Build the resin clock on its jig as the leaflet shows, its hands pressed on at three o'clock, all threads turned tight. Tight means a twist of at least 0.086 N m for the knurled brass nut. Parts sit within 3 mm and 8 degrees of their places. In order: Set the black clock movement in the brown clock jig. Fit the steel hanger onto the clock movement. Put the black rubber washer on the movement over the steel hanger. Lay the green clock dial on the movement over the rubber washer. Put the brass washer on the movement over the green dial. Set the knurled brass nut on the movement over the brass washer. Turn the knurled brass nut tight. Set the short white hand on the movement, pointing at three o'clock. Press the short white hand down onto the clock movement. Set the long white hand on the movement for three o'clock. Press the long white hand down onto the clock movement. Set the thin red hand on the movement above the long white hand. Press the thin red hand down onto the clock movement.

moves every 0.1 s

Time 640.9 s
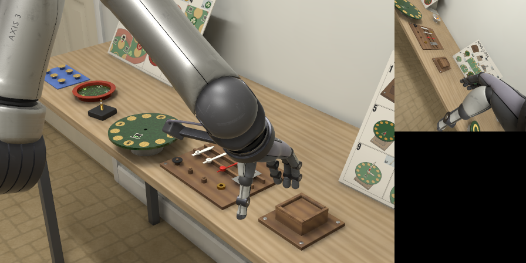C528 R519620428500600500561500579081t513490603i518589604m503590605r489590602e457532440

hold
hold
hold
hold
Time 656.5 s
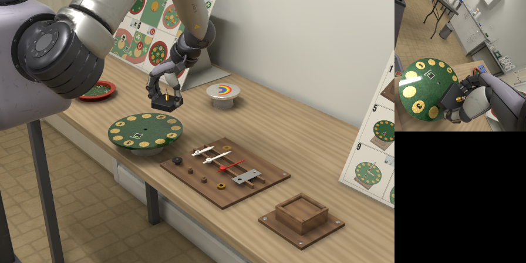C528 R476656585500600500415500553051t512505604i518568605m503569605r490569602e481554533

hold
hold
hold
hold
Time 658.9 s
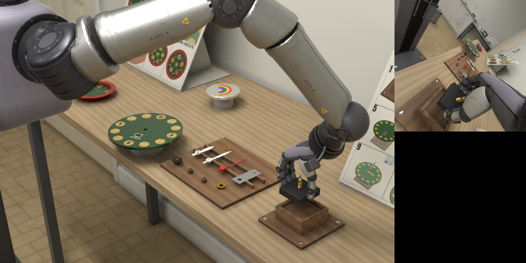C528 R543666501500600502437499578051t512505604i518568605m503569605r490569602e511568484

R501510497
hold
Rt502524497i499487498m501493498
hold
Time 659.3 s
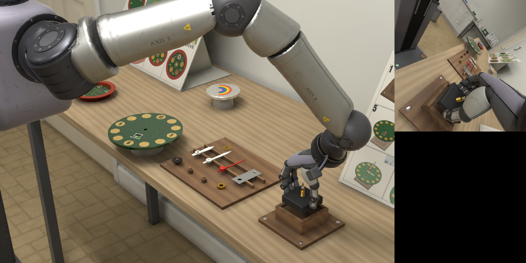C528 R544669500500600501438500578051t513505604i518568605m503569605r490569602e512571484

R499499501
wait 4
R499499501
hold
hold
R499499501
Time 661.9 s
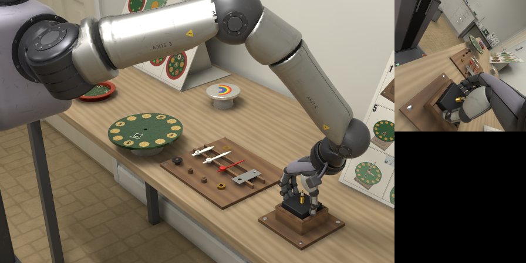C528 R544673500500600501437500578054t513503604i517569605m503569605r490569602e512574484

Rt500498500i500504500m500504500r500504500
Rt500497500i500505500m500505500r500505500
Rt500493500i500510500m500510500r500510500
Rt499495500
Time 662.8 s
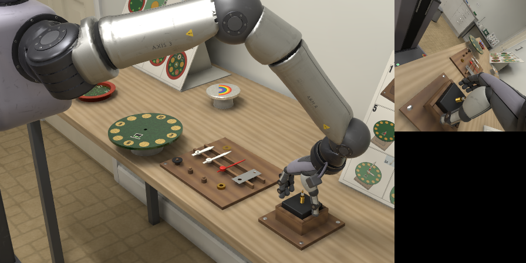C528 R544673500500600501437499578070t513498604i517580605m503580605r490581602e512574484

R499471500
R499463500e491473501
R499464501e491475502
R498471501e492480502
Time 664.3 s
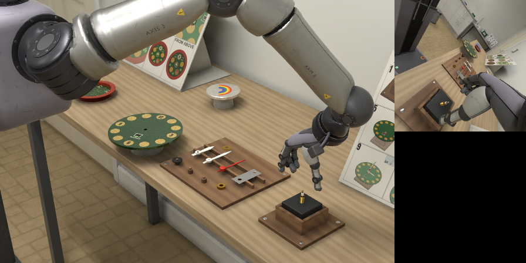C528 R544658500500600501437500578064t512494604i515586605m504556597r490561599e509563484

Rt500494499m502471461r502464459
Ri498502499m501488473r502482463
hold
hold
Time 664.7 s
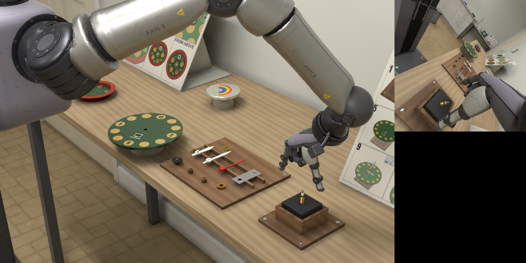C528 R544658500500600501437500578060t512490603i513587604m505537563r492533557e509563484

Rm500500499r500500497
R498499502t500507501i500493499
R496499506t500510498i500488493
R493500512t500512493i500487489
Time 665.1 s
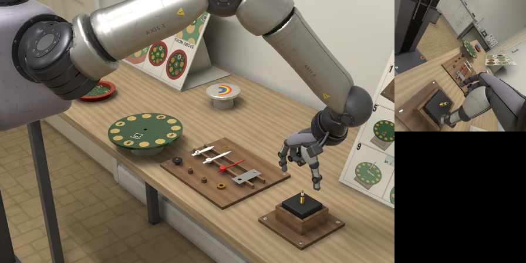C528 R543659501500600501437500578045t513498603i513575601m505537563r492533555e509563484

R490502519t500512488i500490488
R486504527501501500500t500511489i500490493
R483505534t501512493i501494497
R479507540501501501500t500505497i500498499e498496518
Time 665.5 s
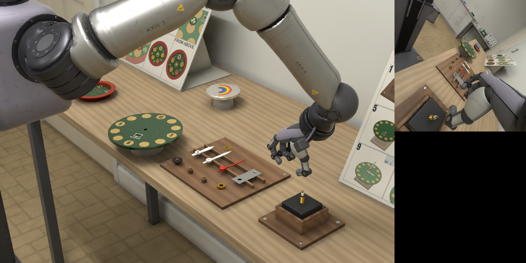C528 R539660510500600502438499578025t513513591i513565592m505537563r492533555e508561487

R477509545i500497500
R476512548t500501499i500498499
R476515548500501501500t500506498i501493498m500500498r500501499
R476517545t500501500i500498500m500500499r500501500
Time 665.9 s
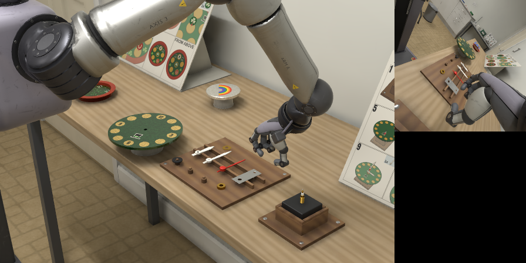C528 R530665525499600502439498579020t513517590i514560590m505537562r492534555e507561494

R478519541t501506499i501493498m500500498r500500499e502510521
R481520536501501500500t501499501i500502501m500500501r500500501e503512519
R485521530
R488521522
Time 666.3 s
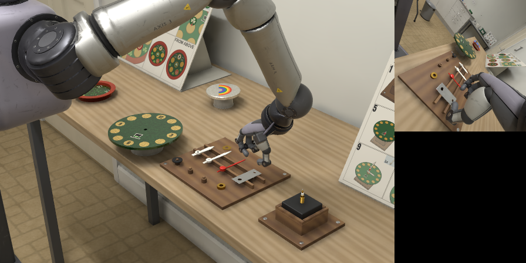C528 R524672536499600502439498579020t514517591i514561591m505537562r492534556e508564501

R492520515
R495517509
R497513505
R498508503
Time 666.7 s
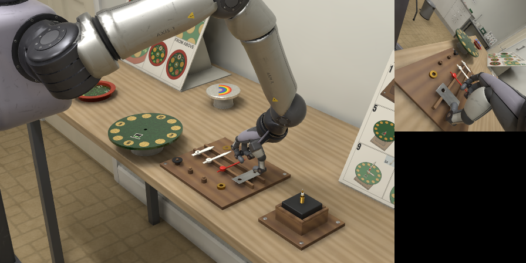C528 R522677540499600502439497579021t514516591i514562591m505537562r492534556e509569503

hold
hold
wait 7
R499503499500501501500
R499507499
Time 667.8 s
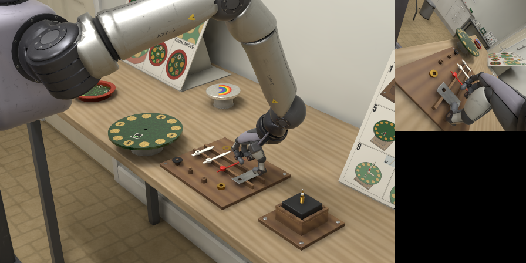C528 R522678540499600503439497580021t514516591i514562591m505537562r492534556e509570503

R499510499
R499510500
R499509500
R499506500
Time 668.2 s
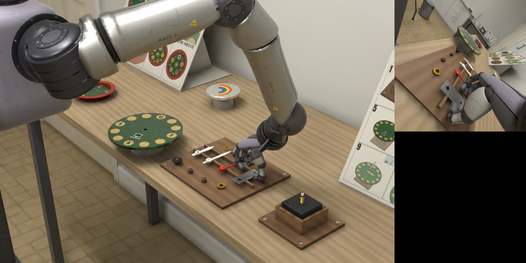C528 R522682539498600503440497580021t514516591i514562591m505537562r492534556e510574503

hold
hold
hold
Rt500505500i500495500
hold
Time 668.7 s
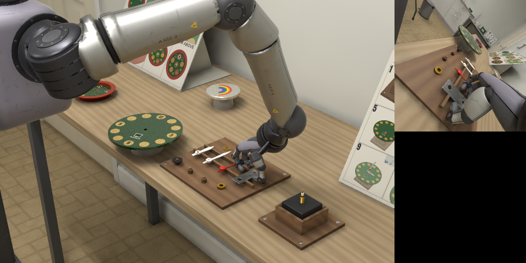C528 R522683539498600503440497580019t514517591i514561591m505537562r492534556e510575503

Ri500495500
Rt500503500i500495500
Ri500495500
Rt500501500i500497500
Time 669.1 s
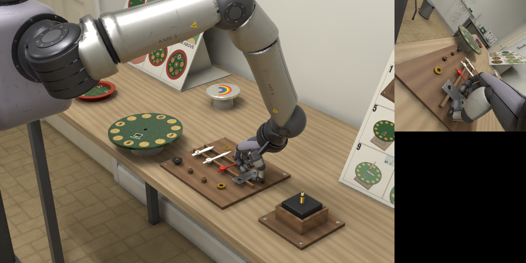C528 R522682539498600503440497580012t514521591i514555592m505537562r492534556e510574503

Rt500500499i500498499m500500499r500500499
Rt500502498i501496497m500500497r500500497
Ri501497498
Rt501504499i501495498m500500497
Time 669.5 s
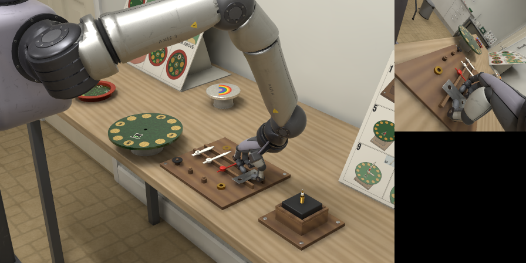C528 R522683539498600503440497580012t514522590i515555591m505537560r492534553e510574503

Rm500500497r500500498
Rt500503499r500500498
Rm500500497r500500498
hold
Rm500500498r500500498
hold
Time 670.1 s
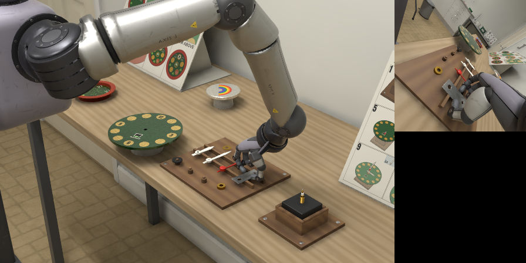C528 R522683539498600503440497580012t515522591i515555592m505537555r492534550e510574503

R499499501
R499494501i501494498m500501499r500501499
R499487500
R501476497
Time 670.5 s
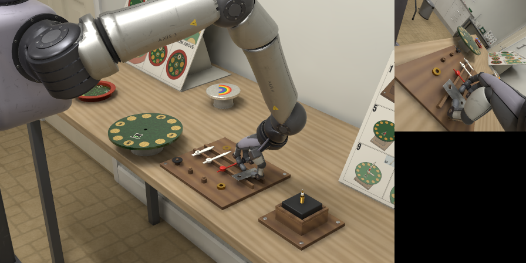C528 R522680539498600502440497580012t515522591i515555592m505538554r492535549e510573503

R504466493e492473496
R514458480500499500500e491470491
R524455467500498500500e492473485
R535461451500498500500e496484477
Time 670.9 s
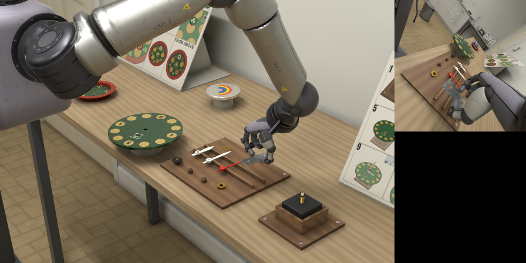C528 R528667532498600503439497579012t515522591i515555592m505538554r492535549e508564500

R542470442500498500500e502497474
R544482438500498500500e507511474
R543491441500498500500
R536500450499498500500
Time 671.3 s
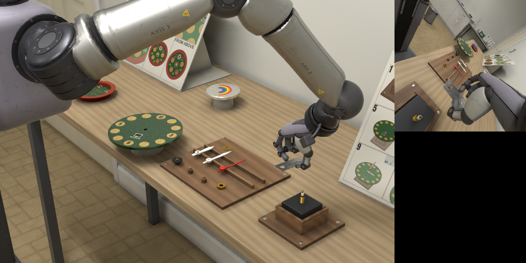C528 R544661513498600503437496578012t515522591i515555592m505538554r492535549e509565491

R528507460499498500500
R517512475
R509515486
R503515495
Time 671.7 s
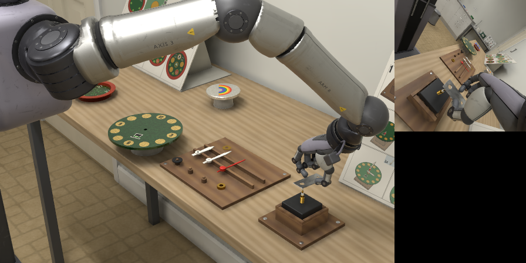C528 R551665505497600503436496577012t515522591i515555592m505538554r492535549e512574487

R500514499
R499510500
hold
hold
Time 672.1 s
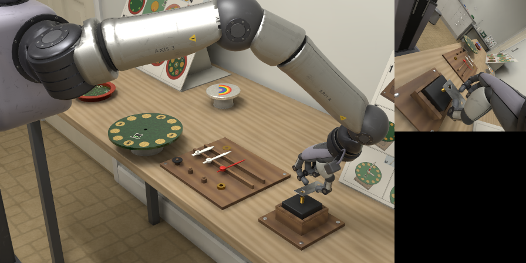C528 R551669504498600503436497577012t515522591i515555592m505538554r492535549e513578487

R499499501
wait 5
R498499500502499499500
R498501500503498497500
R498504500504498497500
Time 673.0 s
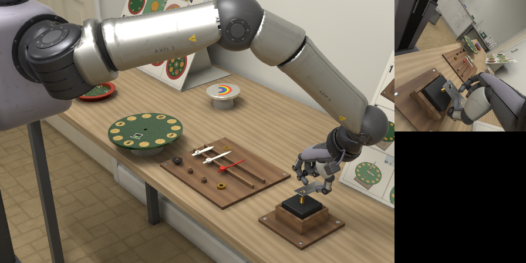C528 R551669505499600504436496576012t515522591i515555592m505538554r492535549e513577486

R498506500503499497500
R498509500
R499510501
R499510501
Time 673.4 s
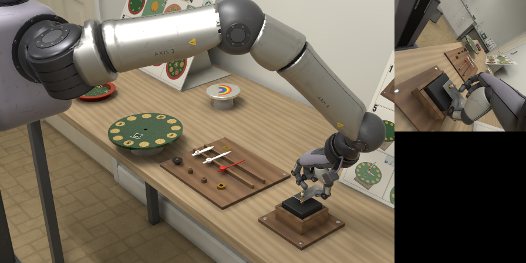C528 R551672505501600507435495576012t515522591i515555592m505538554r492535549e514579485

R499509500
hold
hold
hold
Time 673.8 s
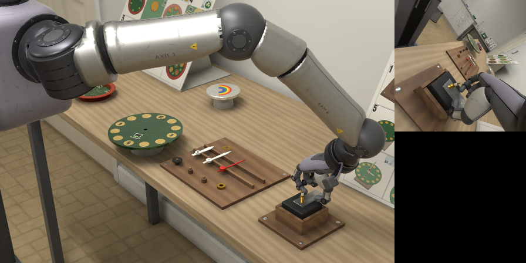C528 R551674505501600507435495576012t515522591i515555592m505538554r492535549e514581485

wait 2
Rt499501500i500497499
Rt499500500i500499500
Rt500498500i500502500
Rt500497500i500503500
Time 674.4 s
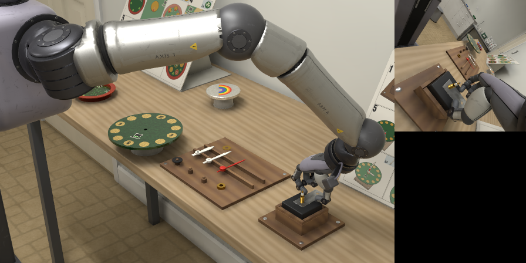C528 R551674505501600507435495576013t514521591i515556592m505538554r492535549e514581485

Rt500496500i500505500
Rt499496500i499505500m500499502r500499502
Rt499498500m500499504r500499504
Rm500500505r500499505
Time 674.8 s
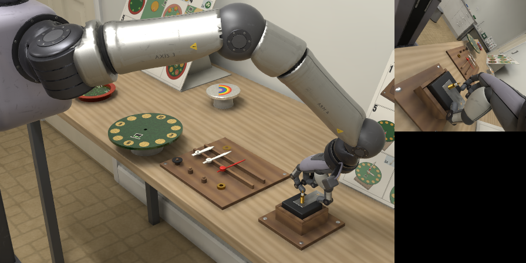C528 R551674505501600507435495576020t514517591i514561592m505537557r492534551e514581485

Ri500501499m500500505r500500504
Rm500500504r500500503
hold
hold
R499491501m500500501
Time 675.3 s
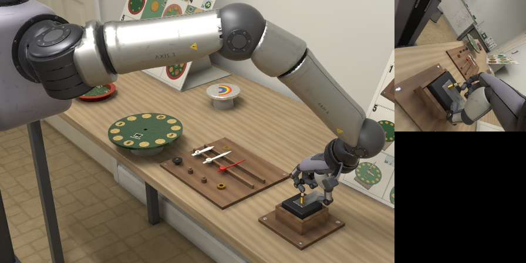C528 R551674505501600507435495576020t514517591i514562591m505537562r492534555e514581485

R499482501
R498475501500501500500e496480501
R495474503500503500500
R487478511500507500500
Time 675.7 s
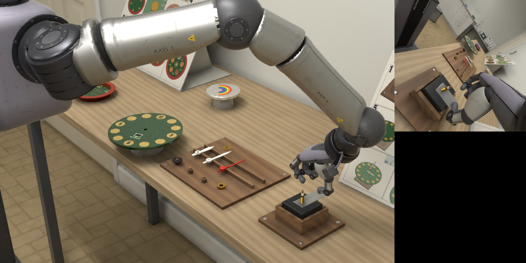C528 R550668505501600507436495576020t514517591i514562591m505537562r492534555e513575485

R476483521499512501500
R460489534499518501500
R447493545499523501500e482456503
R438497553499525501500e482460501
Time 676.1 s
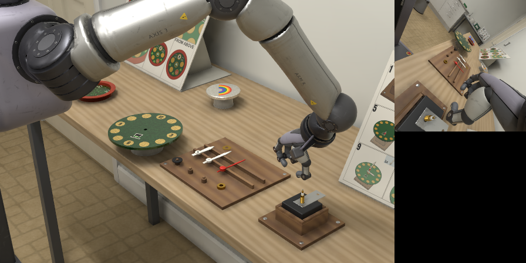C528 R539663514502600506450496587020t514517591i514562591m505537562r492534555e508562485

R434500556499526501500e484470496
R432503557499526502500e490485483
R432506555499525502500e499509460
R435508550499522503500
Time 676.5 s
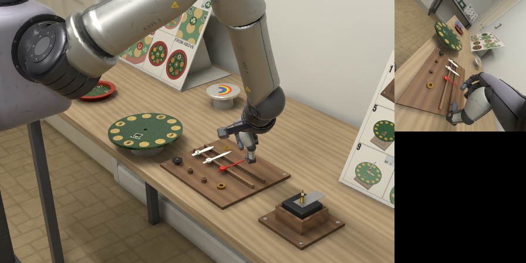C528 R517665532502600505479496598020t514517591i514562591m505537562r492534555e505556481

R442508544499518502500e512575427
R449508539499518501500e512584447
R455511539499520499500e513578483
R457515543500523499500
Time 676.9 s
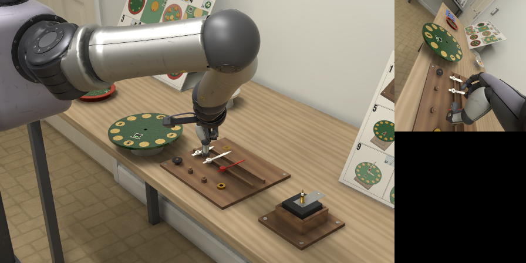C528 R497668545500600502499498600020t514517591i514562591m505537562r492534555e510580464

R459519541501522500500
R465521535502519500500
R476521523502514500500
R486518513502509500500
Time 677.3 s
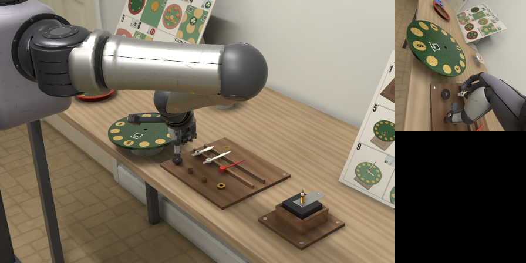C528 R485675557501600502522498598020t514517591i514562591m505537562r492534555e514595476

R493512505
R496506502501502500500
hold
R499500501
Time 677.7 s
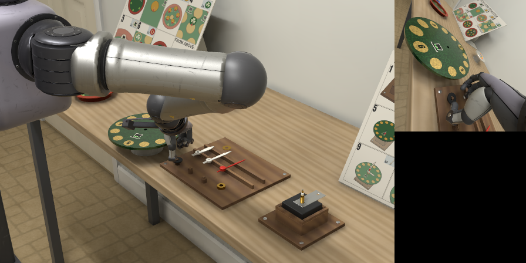C528 R483678558501600503526497596020t514517591i514562591m505537562r492534555e514599478

hold
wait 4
R500503500
R500507500
R499510500
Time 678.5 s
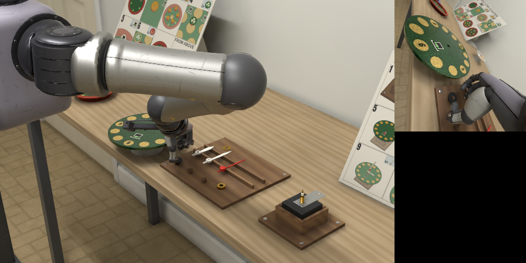C528 R483679558501600503526497596020t514517591i514562591m505537562r492534555e514599478

R499511500
R499509500
R499506500
R499503501
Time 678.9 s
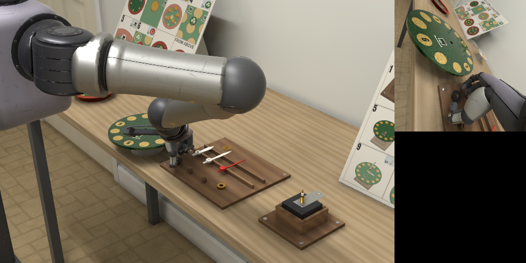C528 R483682558501600503526497596020t514517591i514562591m505537562r492534555e514601479

hold
hold
Rt500505499i500496500
Rt501505499
Ri501495501
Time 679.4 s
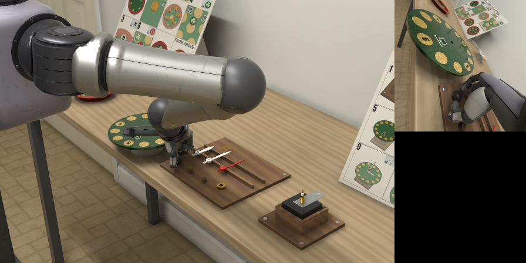C528 R483682558501600503526497596015t514520590i514559591m505537562r492534555e514602479

Ri501495500
Rt500501500i500495500
Rt500502501i500495500
Rt500503500i500497500
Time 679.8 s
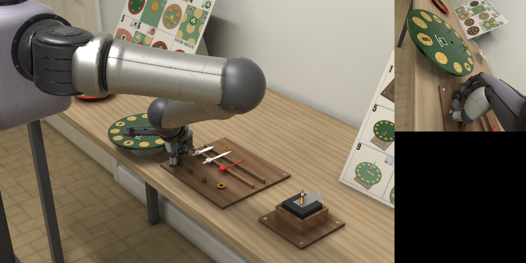C528 R483682558501600503526497596011t514522590i515554592m505537562r492534555e514602479

Rt500500499i500499499
Rt500501499i500498499m500500498r500500498
Rt500502499i500496499m500500497
Rr500500497
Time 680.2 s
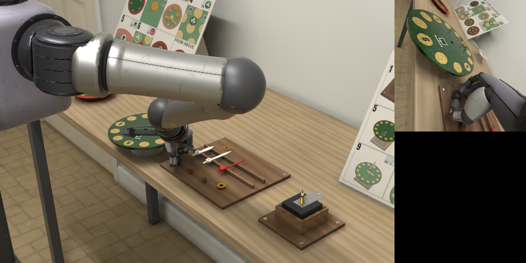C528 R483682558501600503526497596010t514522590i515553592m505537560r492534554e514602479

Rm500500497
hold
Rr500501499
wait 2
R499495500
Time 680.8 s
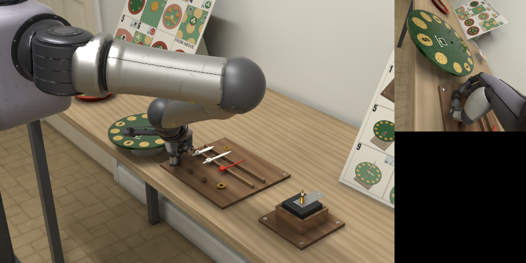C528 R483682558501600503526497596010t514523591i515553592m505537558r492535551e514602479

R500488500e500494496
R503478497e500487488
R509469492e498479481
R521464479e493471462
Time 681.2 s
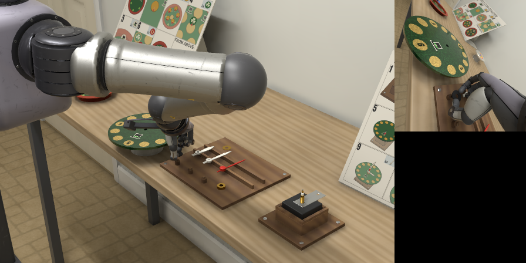C528 R484677557501600503526497596010t514523591i515553593m505537558r492535551e514598476

R534463466
R545468455499500500500
R551473449e464482427
R554479446
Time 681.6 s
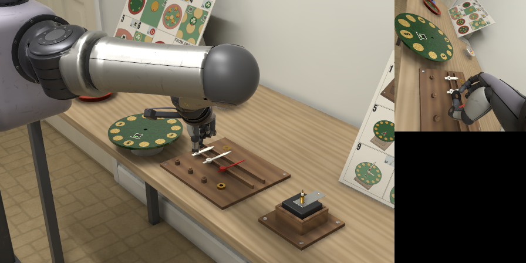C528 R499666544501600502526498596010t514523591i515553593m505537558r492535551e508588455

R553484447501500500500
R541489459
R527494473
R517497484e487507487
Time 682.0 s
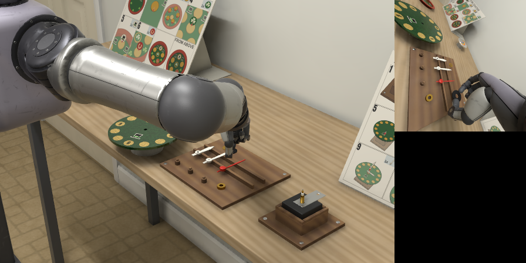C528 R514661529501600504527496596010t514523591i515553593m505537558r492535551e495591437

R511499491500499500500
R510499492
R511500488e513441520
R513499485499500500500e519413540
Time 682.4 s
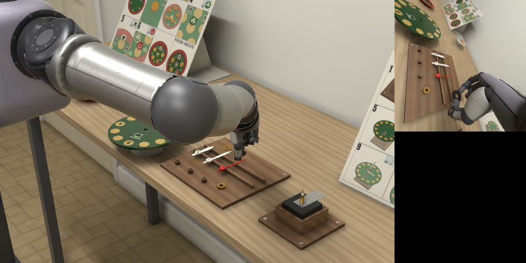C528 R518661527500600504525496597010t514523591i515553593m505537558r492535551e495589437

R518498479498502499500e520392562
R529492469e513384585
R540491458e507406593
R544494455500502499500e507448579
